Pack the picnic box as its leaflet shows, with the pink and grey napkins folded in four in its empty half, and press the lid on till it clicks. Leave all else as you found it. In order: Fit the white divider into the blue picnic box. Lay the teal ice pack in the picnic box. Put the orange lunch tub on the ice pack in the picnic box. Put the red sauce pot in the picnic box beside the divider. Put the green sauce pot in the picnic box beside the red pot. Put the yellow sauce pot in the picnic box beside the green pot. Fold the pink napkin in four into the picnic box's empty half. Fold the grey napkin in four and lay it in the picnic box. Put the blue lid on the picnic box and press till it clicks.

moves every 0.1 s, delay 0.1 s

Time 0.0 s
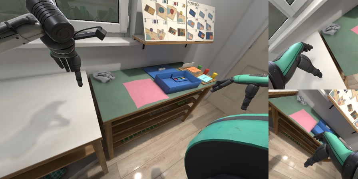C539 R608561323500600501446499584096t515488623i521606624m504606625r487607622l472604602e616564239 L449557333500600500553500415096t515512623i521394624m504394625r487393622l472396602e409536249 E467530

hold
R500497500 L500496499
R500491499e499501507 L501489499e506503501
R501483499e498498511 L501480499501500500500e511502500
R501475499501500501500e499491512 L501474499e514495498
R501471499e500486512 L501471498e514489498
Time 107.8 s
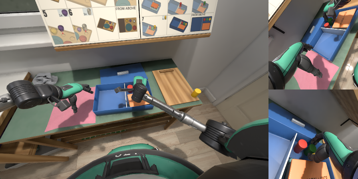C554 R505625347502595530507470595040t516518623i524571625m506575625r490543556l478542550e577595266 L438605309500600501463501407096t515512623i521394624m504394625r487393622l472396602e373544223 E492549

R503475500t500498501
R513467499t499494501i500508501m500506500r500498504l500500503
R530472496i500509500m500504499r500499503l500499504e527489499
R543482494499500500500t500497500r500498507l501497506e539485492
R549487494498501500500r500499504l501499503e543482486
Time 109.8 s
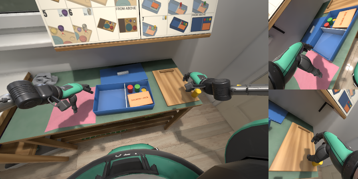C554 R581609338502597526506474596052t515513624i524580625m507580625r490540566l478539559e623512256 L438605309500600500463501407096t515512623i521394624m504394625r487393622l472396602e373544222 E492549

R552505493
R540504495
R519502497
hold
R500500500
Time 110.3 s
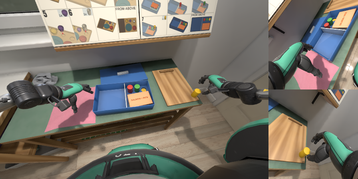C554 R602611335502597526507474596052t515513624i524580625m507580625r490540566l478539559e623507250 L438605309500600501463501407096t515512623i521394624m504394625r487393622l472396602e373544223 E492549

hold
R500506504
R500517510
R500523511
R501522507e504522508
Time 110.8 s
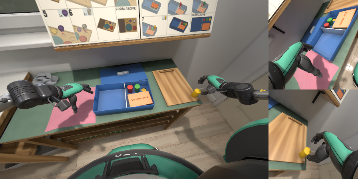C554 R603614337502597526507474596052t515513624i524580625m507580625r490540566l478539559e624511251 L438605309500600501463501407096t515512623i521394624m504394625r487393622l472396602e373544223 E492549

R500518502e503517504
R500516500
R500512500
R500506500
R500502500
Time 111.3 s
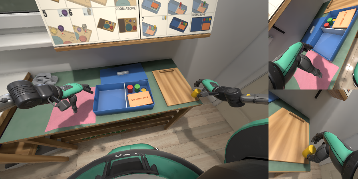C554 R603624339502597526507474596052t515513624i524580625m507580625r490540566l478539559e626521253 L438605309500600501463501407096t515512623i521394624m504394625r487393622l472396602e373544223 E492549

hold
Rt500506500i500495500m500494500
Rt500511500i500489500m500489500
Rt500512500i500488500m500488500
Rt500511500i500489500m500489500
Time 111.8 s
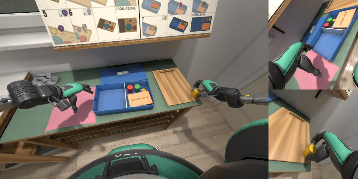C554 R603624339502597526507474596041t515518625i524575625m507575625r490540566l478539559e626522253 L438605309500600501463501407096t515512623i521394624m504394625r487393622l472396602e373544223 E492549

Rt500508498i499498499m499496498l501500499
Rt502524492i498493497m499490495r500500497l501500498
Rt504538485i497486495m499483492l501500497
Rt503536485i498484495m500482492r500500497
Rt502530489i498485496m500482493r500500497l501500497
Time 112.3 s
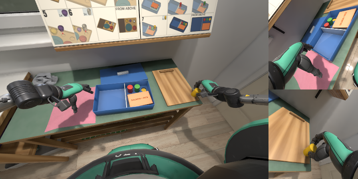C554 R603625339502597526507474596029t516526624i523569624m506571625r490540564l479539557e626521253 L438605309500600500463501407096t515512623i521394624m504394625r487393622l472396602e373544223 E492549

Rt501525492i499487497m500484495r500500497
Rr500500497l500500498
Rr500500497l500500498
hold
Rr499501498l500501498
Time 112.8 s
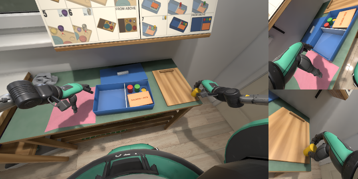C554 R603625339502597526507474596029t515525624i524568625m506571625r491540559l479539553e626522253 L438605309500600500463501407096t515512623i521394624m504394625r487393622l472396602e373544223 E492549

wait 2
Rr500501499l500501499
Re501502497
R499496500e502501493
R497480500r500501499l500501499
R494464499
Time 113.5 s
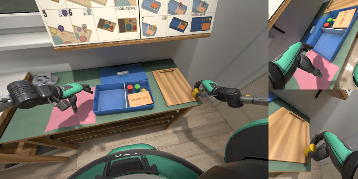C554 R603624339502597526507474596029t515525624i524568625m506571625r490541557l478541551e626522251 L438605309500600500463501407096t515512623i521394624m504394625r487393622l472396602e373544223 E492549

R487457500t502528490m499483494r500502499
R478460502
R464473505501500501500t502532488i498486496m499481493
R452487507t502531489m500482493e500508512
R445496508502500501500t501527491i498488497m500484494e505530514
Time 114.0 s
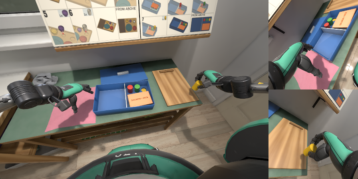C554 R593606340502596527507473596029t515525624i524567625m506571625r490543556l478542551e623508251 L438605309500600501463501407096t515512623i521394624m504394625r487393622l472396602e373544223 E492549

R445499508502500500500t502530489i498487496m500482493e508551511
R449499507502500500500t502529490i498488497m500483494
R454499506t502530489i498487496m500482493e501594492
R453500506502500501500t502528490i498488497m500483494
R447499508t502526491i498489497m499484494
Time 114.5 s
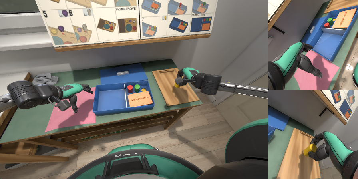C554 R566605344502596529507471595029t515525624i524567625m506571625r490543556l478542551e626540253 L438606309500600500463500407096t515512623i521394624m504394625r487393622l472396602e373544223 E492549

R444499508502500500500
R442499508502500500500
R442500508503500500500
R444500507503499501500e454536525
R448507504e458527520
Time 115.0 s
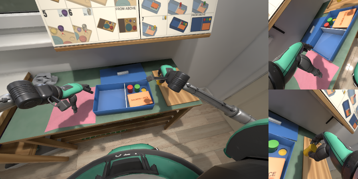C554 R537605348501595532508468594029t515525624i524567625m505571625r490543556l478542551e606578261 L438605309500600500463500407096t515512623i521394624m504394625r487393622l472396602e373544223 E492549

R455519501t502528490i498488496e463523512
R469528499e474517502
R486532499e488510495
R497525499t502532488i498486496m500481493e498504494
R501513499t503535486i497484495m500479492
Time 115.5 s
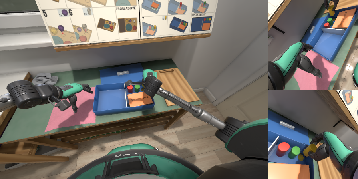C554 R518615349501594533507467594029t515525624i524567625m505571625r490543556l478542551e590589266 L438605309500600501463501407096t515512623i521394624m504394625r487393622l472396602e373544223 E492549

Rt503537484i497483495m500479491
Rt502530489i498487496m500482493
Rt502526491i499489497m500484494
R499502499
R498507498i498489497
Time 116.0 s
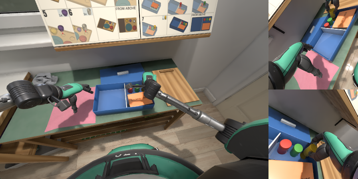C554 R518618349500594534507466594029t514525624i524567625m506571625r490543556l478542551e590589265 L438605309500600500463501407096t515512623i521394624m504394625r487393622l472396602e373544223 E492549

R497511498
R499511499500499500500
R500509500
R500506500
R500505499
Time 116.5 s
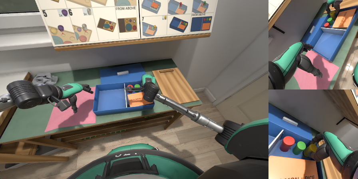C554 R517623348500594534506467594029t514525624i524567625m506571625r490543556l478542551e589590264 L438605309500600500463501407096t515512623i521394624m504394625r487393622l472396602e373544223 E492549

R501503498
R501503499
R500503500
hold
hold
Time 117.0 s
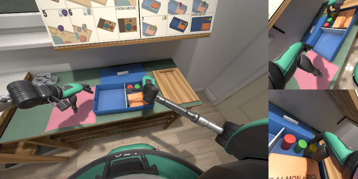C554 R517625348500594534506467594029t514525624i524567625m506571625r490543556l478542551e589591263 L438605309500600501463501407096t515512623i521394624m504394625r487393622l472396602e373544223 E492549

Rt502525492m500485494
Rt501512497i499495499m500492498
Rt500499500i500501500m500500501
Rm500501500
Rt500499500i500502500m500502500
Rt500498500i500502500m500502499
Rt500497500i500503500m500502500
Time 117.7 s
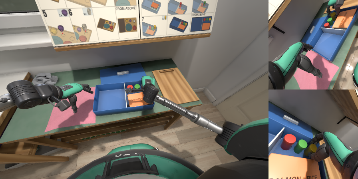C554 R517625348500594534506467594033t514523624i524569625m506573626r490543556l478542551e589591263 L438605309500600500463501407096t515512623i521394624m504394625r487393622l472396602e373544223 E492549

Rm500502500
Rt500497500i500501500m500501500
Rt501497500
Rt501497500
hold
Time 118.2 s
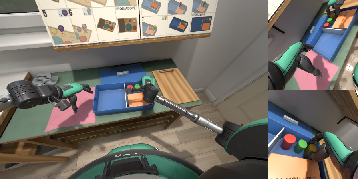C554 R517625348500594534506467594038t514521624i524572625m506575626r490543556l478542551e589591263 L438605309500600500463501407096t515512623i521394624m504394625r487393622l472396602e373544223 E492549

Rt500497500
hold
hold
R499483498 L503500505500504500500
R498467496500499500500t500494500i500504500m500504500r500499502l500499501 L505501509500508500500
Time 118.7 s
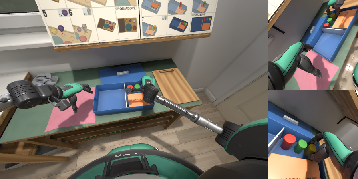C554 R517625348500594533506467594039t515519624i524572625m506575626r490543556l478542551e589591263 L438605309500600500463501407096t515512623i521394624m504394625r487393622l472396602e373544223 E492549

R496470494499493499500t500491500i500510500m500509500r500496504l501498505e509491507 L506501511500510500500
R494484491497487498500t500487500i500515500m500514499r500499505l500499504e514488506 L506501512500510500500
R493492488497483497500t500487500i500515500m500514499r500499503l501498504e516487503 L507501512500510500500
R491495486497482497500m500508500r500501504l500499504e516488502 L506501511500510500500
R491496486497482498500t501496500l501499504 L506500511501510499500
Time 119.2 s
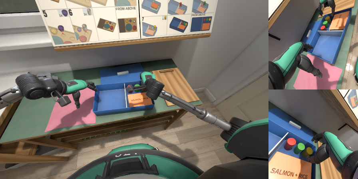C554 R515614344497595531490469595067t514506624i524587625m506589625r490541561l478540555e594586265 L441606314500600500448500415096t515512623i521394624m504394625r487393622l472396602e375552228 E492549

R491497486497482498500r500501503 L506500512501510499500
R490497485497482497500r500500502 L506501512500510500500
R490497485497482497500l500500501 L506501511500510500500
R491497486497482498500 L506501511500510500500
R491497486497482498500r500499501 L506501511500510500500
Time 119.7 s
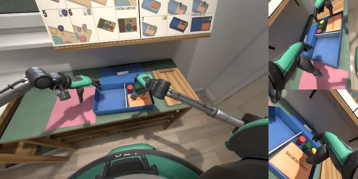C554 R509613336494597524458475587075t515501624i524591625m506592625r490541565l479539559e600580267 L444606320501600501433501426096t515512623i521394624m504394625r487393622l472396602e378558235 E492549

R491497485497482497500 L506501512500510500500
R490497485497482497500 L506501512500509500500
R490497486496482497500 L506501512500509500500
R490497486496482498500 L506501511500510500500
R490497486497482498500 L506501511501510499500
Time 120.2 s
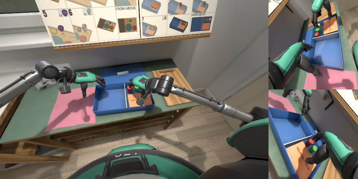C554 R504612328492598517431483570075t515501624i524591625m506592625r490540566l479539560e603575271 L448607327501600500421501439096t515512623i521394624m504394625r487393622l472396602e383563243 E492549

R491497485497482497500 L506501511501510499500
R490497485497482497500 L506501512500510500500
R490497485496482497500 L506501512500510500500
R490497486496482498500 L506500512500510500500
R490497486497482498500 L506500511500510500500
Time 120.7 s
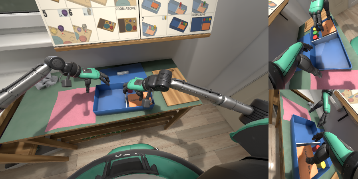C554 R499610320494599509411490544075t515501624i524591625m506592625r490540566l479539560e603571276 L451608333501600500411501455096t515512623i521394624m504394625r487393622l472396602e388566251 E492549

R490497485497482497500 L506501511500509500500
R489497485497481497500 L506501511500509500500
R490497486497482497500 L506501511501510500500
R490497486497483497500e489497513 L506500511501509500500
R494498491498489498500 L504500507500506500500
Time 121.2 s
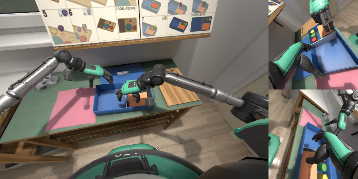C554 R494609312497600502401497513075t515501624i524591625m506592625r490540566l479539560e598570282 L454608339502600500404502472096t515512623i521394624m504394625r487393622l472396602e394567260 E492549

hold
hold
hold
B500502500
B501509501
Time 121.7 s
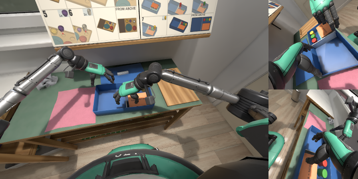C554 R492609310499600500400499503075t515501624i524591625m506592625r490540566l479539560e596570284 L455609341502600500403502477096t515512623i521394624m504394625r487393622l472396602e396568262 E492549

B501520503
B501531505
B502540506
B503547507
B503553507
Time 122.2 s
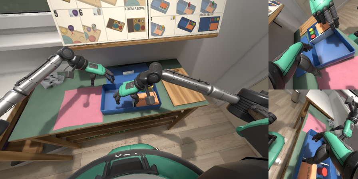C554 R492609310498600500400498503075t515501624i524591625m506592625r490540566l479539560e595570284 L455609341501600500403501477096t515512623i521394624m504394625r487393622l472396602e396568262 E492549

B503558508
B503560509
L498500499 B503560509
B502559508
B502555508
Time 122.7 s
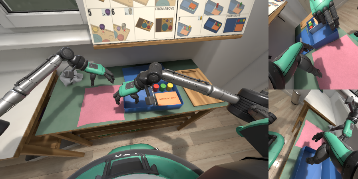C554 R492609310499600500400499503075t515501624i524591625m506592625r490540566l479539560e596570284 L455609341502600500403502477096t515512623i521394624m504394625r487393622l472396602e397567262 E492549

B502549507
B503542506
B502533504
B501523503
B500512502
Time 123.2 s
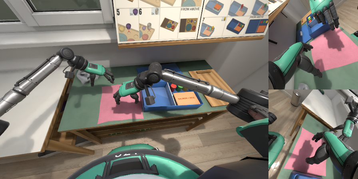C554 R493609310499600500400499503075t515501624i524591625m506592625r490540566l479539560e597570284 L455609341502600500403502477096t515512623i521394624m504394625r487393622l472396602e397568262 E492549

hold
hold
hold
hold
hold
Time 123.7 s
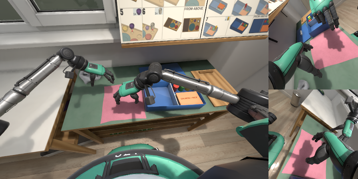C554 R492609310499600500400499503075t515501624i524591625m506592625r490540566l479539560e595570284 L455609341501600500403501477096t515512623i521394624m504394625r487393622l472396602e396568262 E492549

hold
hold
hold
Lm500502500
Li498500500m500519499r500511501l500502501
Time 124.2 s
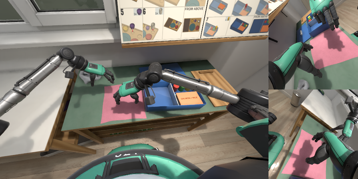C554 R492609310499600500400499503075t515501624i524591625m506592625r490540566l479539560e596570284 L455609341502600500403502477096t515512623i521394624m504394625r487393622l472396602e396568262 E492549

Li496500500m500544485r500542494l502524507
Li495500500m501555462r502563467l506554496
Lm502540457r503550448l507561468
Li498500500m502517470l505538455
Lm501504488l501510466
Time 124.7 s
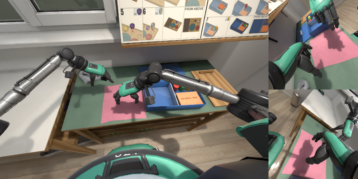C554 R492609310499600500400499503075t515501624i524591625m506592625r490540566l479539560e596570284 L455609341502600500403502477073t515512623i516395624m505453591r489457590l477451597e396568262 E492549

Lm500501494l500499484
Lm500500495r500499495
Ri499502500m500498500 Ll501500497
Rt500496501i497505501m499484495 Lr500500498
Rt499491500i494510500m499464481 Lr500500499
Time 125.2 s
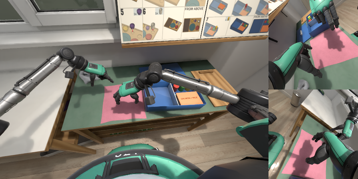C554 R492609310499600500400499503075t515501624i524592625m506592625r490540566l479539560e596570284 L455609341502600500403502477072t515512623i515394624m506456575r490460567l479461560e396568262 E492549

Rt500489499i494511499m500459463
Rt500491498i494508498m501471461
Rm501487471
Rm501496486
Rt500499500m500499494
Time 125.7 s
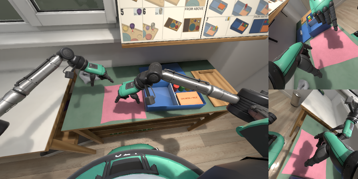C554 R492609310499600500400499503071t515489623i516606624m506545581r490540566l479539560e596570284 L455609341502600500403502477072t515512623i515394624m506456574r490460566l479461560e396568262 E492549

Rm500500497
hold
R499503499500499500500t500509501i500497501 L505503503t500496501i500503501
R495515495500497500500t500515502i500491502 L519515512500502500500t500491502i500509502
R492526491500495500500t500514501i500489502 L532526521500503500500t500489501i500511501
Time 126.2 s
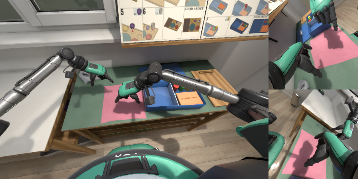C554 R492609310499600500400499503069t515490624i515605624m506544574r490540566l479539560e596570284 L456609341502600500403502477071t515511623i515395624m506456574r490460566l479461560e397568263 E492549

R491531490500495500500t500505500i500488500 L538531525500503500500t500488500i500512500
R491532490500495501500t500503500i500497500 L539531526501503500500t500494501i500506501m500500499r500500499l500499499
R491531489500494501500t500502500i500497500 L539531525501503500500t500501500i500501500m500500501r499500500l500499500
R492527490500495500500t500506500i500497500 L534527522501503501500t500498500i500502500m500500501
R495515494t500500499i500501500 L520515513t500484500i500515500m500500499r500500499l500500499
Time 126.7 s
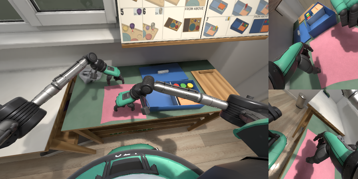C554 R487625304498600500400498493050t515503625i515592626m506544574r490540566l479539560e591576282 L474625353502600499402502483051t515499625i515409626m506456574r490460566l479461559e417572276 E492549

Rt500502500i500499500 L507504504t501468497i502531497m500500497r500500497l500500497
Rt500498500 Lt500503499i500497499m500500499r501500500l500501500
Lt499512500i499486500m500500501r500500501l500500501
Lt499517500
hold
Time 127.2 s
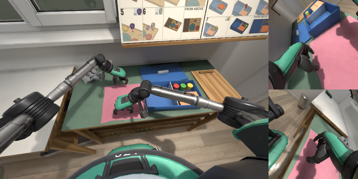C554 R486629303499600500400499491047t515505624i515590626m506544574r490540566l479539560e590577282 L479629357501600500401501484038t515490625i515417626m506456573r490460565l479461559e424571279 E492549

Lt500502500i500498500
R500505500 L501505501t500503500i500497500
R499512500 L502511502t500503500
R498515499 L502514502
R499513500 L501513501
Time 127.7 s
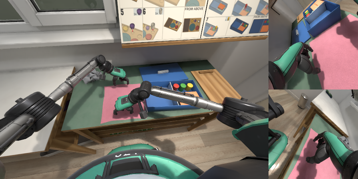C554 R486631303498600500400498491047t515504624i515589626m506544574r490540566l479539560e590578281 L480631357501600500401501484050t515497625i515409626m506456574r490460566l478461559e426572280 E492549

R500511500 L501512500
R500510500 L501510500
R500507499 L500507500
R500503499
hold
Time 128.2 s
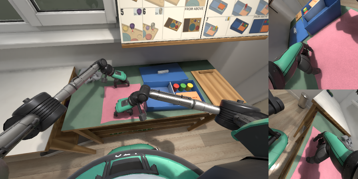C554 R486637303499600500400498491047t515504624i515589626m506544574r490540566l479539560e589580280 L480637357501600500401501484051t515498624i515409626m506456574r490460566l478461559e429573280 E492549

hold
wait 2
R500501500 L500501500
R500502500 L500502500
R500502500
hold
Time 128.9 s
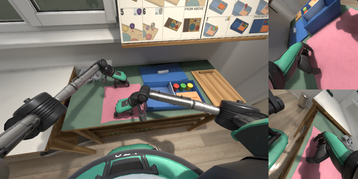C554 R486638303499600500400498491047t515504624i515589626m506544574r490540566l479539560e588580280 L480638357501600500401501484051t515498624i515409626m506456574r490460566l478461559e429573280 E492549

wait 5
Li500499499
Rt499500500
Lt501500500
hold
R499501500 L500501500
R499503500 L500502500
R500503500 L500503500i500501501
hold
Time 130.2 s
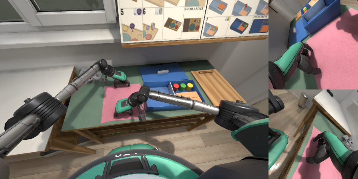C554 R485638303499600500400499491048t515503624i515589626m506544574r490540566l479539560e588580280 L480638358501600500401501484052t515499624i515408625m506456574r490460566l478461559e429573280 E492549

R501503500500499500500t500502500
Rt500508500i500494500m500500499r500500499l500500499 Lt501499500
Rt501513500i501488500m500500497r500500497l501500497
Rt501515500i501487500
Rt500512500i500492500m500500497r500500497l501501497 L499502499t501498500
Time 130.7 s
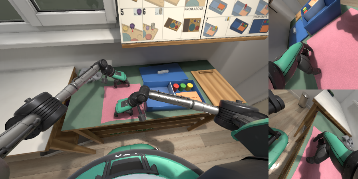C554 R486638303499600500400499491045t515505624i515587626m506544573r490540564l479539558e588580281 L480638358501600500401501484052t515499624i515408626m506456574r490460566l478461559e429573280 E492549

R500503500t500512499i500492499m500500497r500500497l501500497 Lt500495500i500501499
Rt501517499i501488499m500500497 Lt500494500i500504499
Rt501518498i501487498m500500497r499500497l500500498 Lt500493500i500505500
Rt501519498i501489498m500500497l500500498 L500501500i500507501
Rt501518498i501492499m500500497r500501497 Lt500493501i500507501
